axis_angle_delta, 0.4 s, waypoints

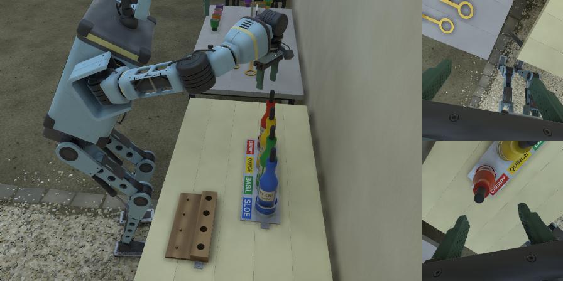R 606 -209 306, 0 -1 -100, -71 -71 1, 69. L 422 327 379, 0 0 -100, 0 -100 0, 110. Base. Camera 347 -1322 945, 5 78 -63, 100 -6 1

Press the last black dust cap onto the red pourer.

right position: -5.4 -0.1 1.1; rotation: 0.34 0.92 -0.21 0.2; gripper: 7.0
left position: 0.0 -0.1 0.0
base: 0.0 0.0 0.0
